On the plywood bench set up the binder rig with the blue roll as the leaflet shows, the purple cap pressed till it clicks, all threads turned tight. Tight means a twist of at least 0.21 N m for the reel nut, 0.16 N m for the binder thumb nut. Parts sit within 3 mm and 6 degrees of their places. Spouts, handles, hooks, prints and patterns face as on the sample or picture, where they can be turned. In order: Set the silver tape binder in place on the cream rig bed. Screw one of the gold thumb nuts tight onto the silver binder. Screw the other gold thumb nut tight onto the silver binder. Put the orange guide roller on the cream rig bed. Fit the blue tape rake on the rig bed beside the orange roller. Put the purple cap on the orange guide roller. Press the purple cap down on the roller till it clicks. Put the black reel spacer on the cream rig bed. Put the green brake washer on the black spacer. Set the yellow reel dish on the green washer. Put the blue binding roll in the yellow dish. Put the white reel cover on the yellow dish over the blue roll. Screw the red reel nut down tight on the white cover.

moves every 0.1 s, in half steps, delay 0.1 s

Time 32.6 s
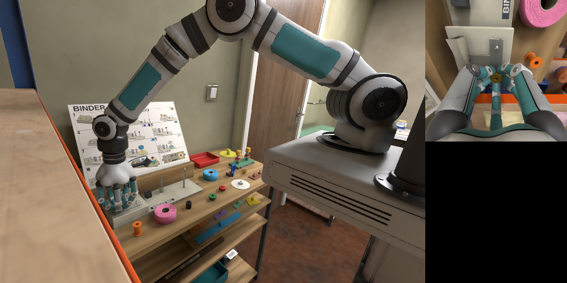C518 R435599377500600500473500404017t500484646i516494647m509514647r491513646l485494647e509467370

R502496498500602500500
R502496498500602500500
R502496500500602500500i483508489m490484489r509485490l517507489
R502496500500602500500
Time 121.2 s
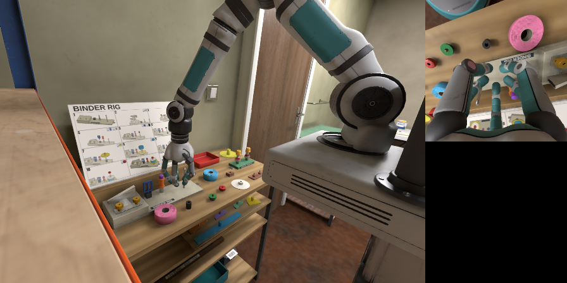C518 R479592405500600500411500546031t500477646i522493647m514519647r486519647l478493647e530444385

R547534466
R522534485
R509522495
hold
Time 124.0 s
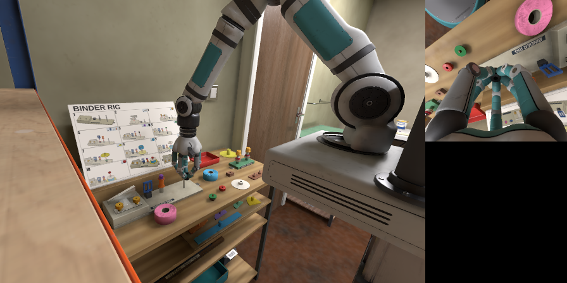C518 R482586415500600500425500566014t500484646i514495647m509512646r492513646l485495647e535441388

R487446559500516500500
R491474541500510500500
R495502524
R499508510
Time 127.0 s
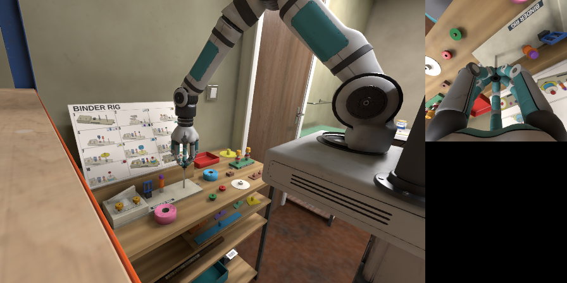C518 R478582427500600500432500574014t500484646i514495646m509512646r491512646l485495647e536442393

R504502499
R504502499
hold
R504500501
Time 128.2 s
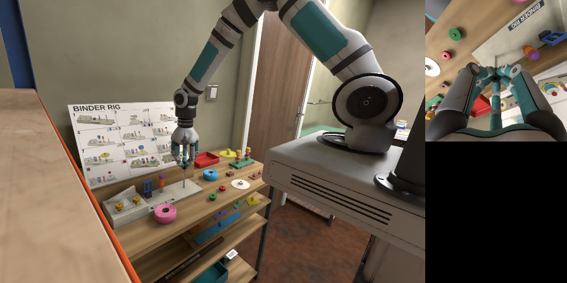C518 R478583427500600500432500574014t500484646i514495646m509512646r491512646l485495647e536443393

R504496499
hold
R506498501
hold
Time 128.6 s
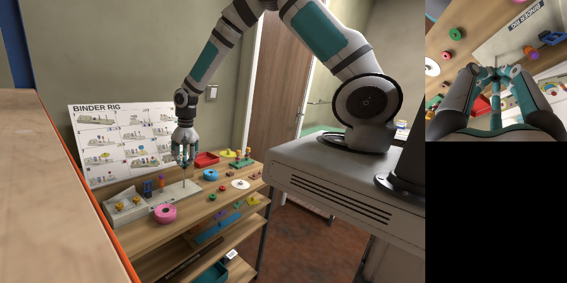C518 R478583427500600500432500574014t500484646i514495646m509512646r491512646l485495647e536442393

R504498502
R502498502i484505490m492487491
R500498500
R500502498
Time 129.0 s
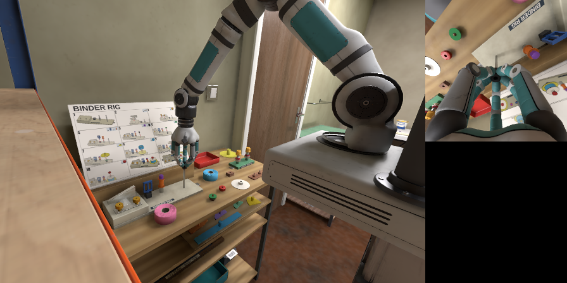C518 R478583427500600500432500574014t500484646i514495646m509512646r491512646l485495647e536443393

R502504498
hold
hold
hold
R504516499
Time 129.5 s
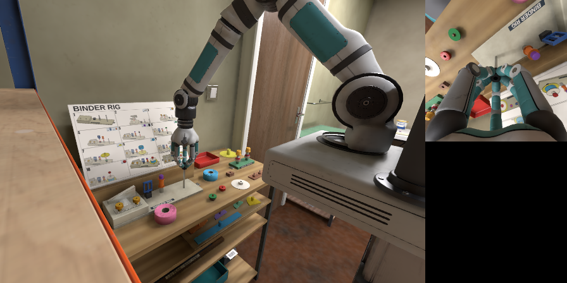C518 R478584427500600500432500574014t500484646i514495646m509512646r491512646l485495647e535443393

R504536499
R502554500
R504564499
R504566499
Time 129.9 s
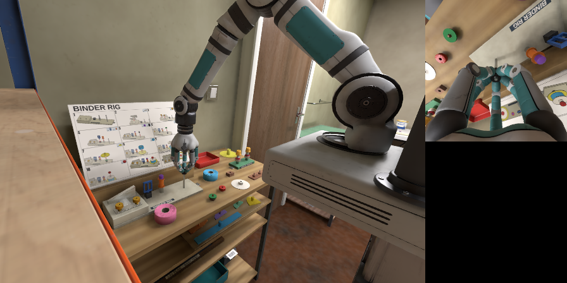C518 R478591427500600500432500574014t500484646i514495646m509512646r491512646l485495647e532447395

R504560499
R504546499
R504530499t500506497i488505493m494490494r506491494l512504494
Rt500502499i496502498m498497498r502497498l504501498
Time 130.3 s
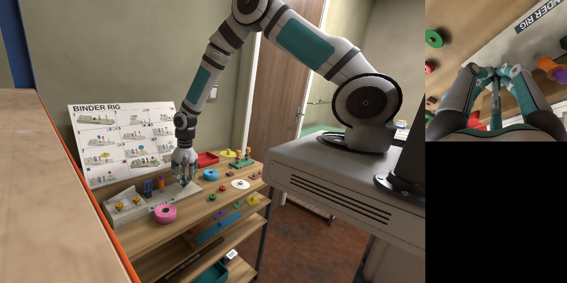C518 R478604427500600500432500574014t500484646i514495646m509512646r491512646l485495647e526455399

Rt500499500i501500500m500501500r499500500l499500500
hold
R502498500t500499500m500500499r500500499
Rt500499499i501499499m501500499r500500499l499500499
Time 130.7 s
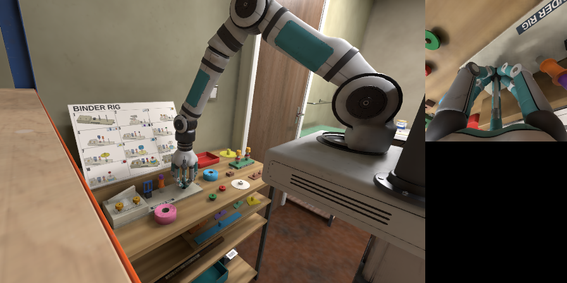C518 R478606427500600500432500574018t500483646i516495647m510514647r490514647l483495647e525456399

Rt500497500i502499500m502501500r499502500l498499500
Ri502499500m502501500r498502500l498499500
Rt500499500m501501500r499501500
Ri502499500m501502500r499501500l498500500
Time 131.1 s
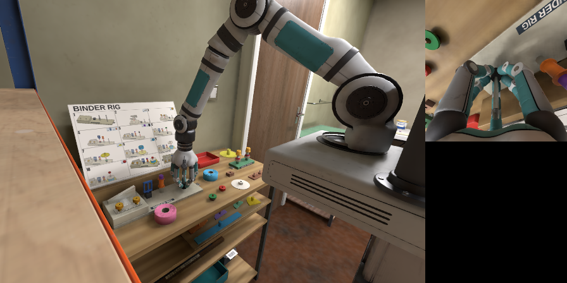C518 R478606427500600500432500574022t500480646i518494647m511515646r489516646l481494647e525457399

Rt500500501r499501500l499500500
R502494500t500499501
R502480500i501500500
R504462499t500498500i502500500m501502500r499501500l499499500
R504436499t500495500i505499500m503505500r497504500l495498500
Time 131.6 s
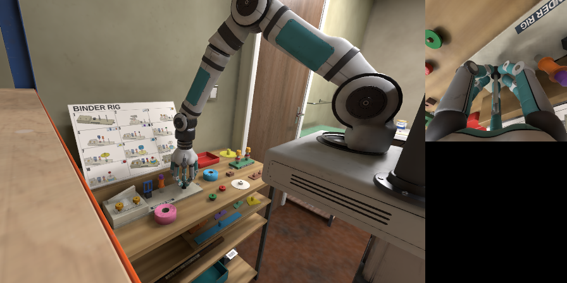C518 R478603427500600500432500574025t500480647i519493646m512516646r488517646l480494647e526455399

R504414499t500491500i508498500m505507500r495507500l492497500
R517408494500502500500i507498500
R536420486
R562462476500502500500
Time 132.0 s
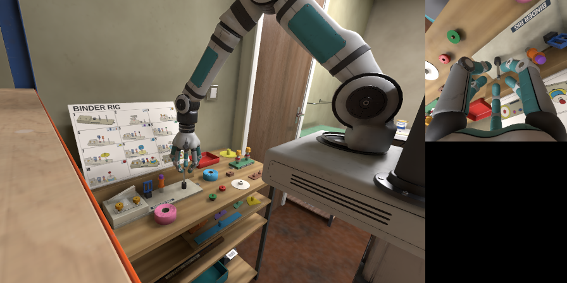C518 R481585426500600500433500574040t500471647i526492646m516522646r484523646l473491647e534444394

R583508466500504500500
R592534461
R589542463500504500500
R576552469
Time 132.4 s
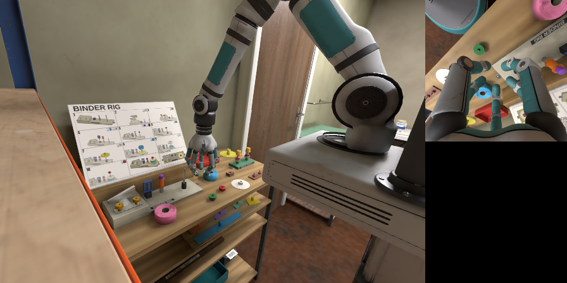C518 R498587418500600500435500576042t500471647i527491646m517523646r483524647l472491647e542437391

R560558475500502498500
R536552484
R515540494
R506522499
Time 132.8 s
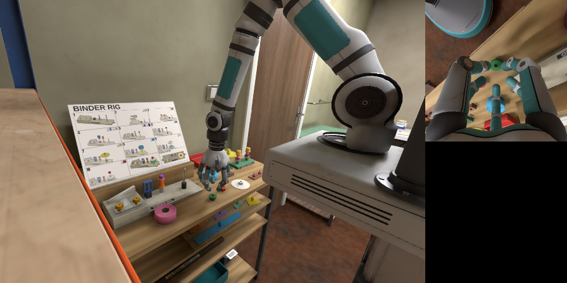C518 R509599414500600500436500577042t500471647i527491646m517523646r483524647l472491647e539440394

hold
R502498500
hold
hold
hold
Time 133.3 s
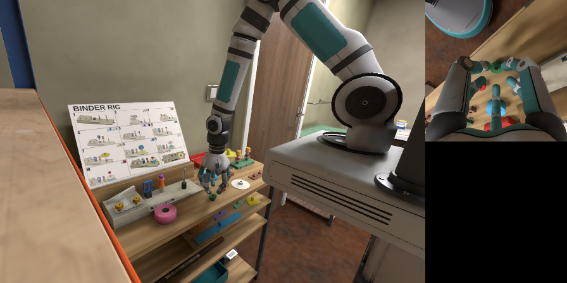C518 R509601414501600500436500577042t500471647i527491646m517523646r483524647l472491647e537442395

hold
R502508500
R502520500
R502528500
R502528500t500502500i499500500m499499500r501499500l503501499
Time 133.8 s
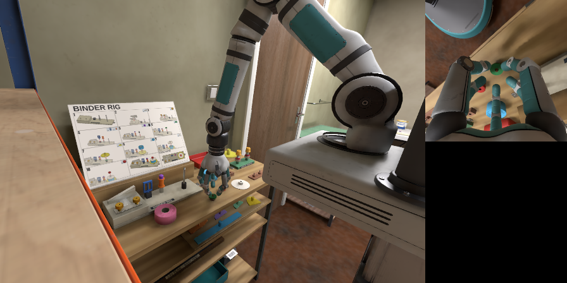C518 R509604414501600500436500577042t500471647i527491646m517523646r483524647l472491647e536444396

R502526500t500505500i496501500m497496500r503496500l506502499
R502522500l505502500
R502512500t500505500i496501500m497496500r503496500l504502500
Rt500505500i495502500m497496500r503496500l504502500
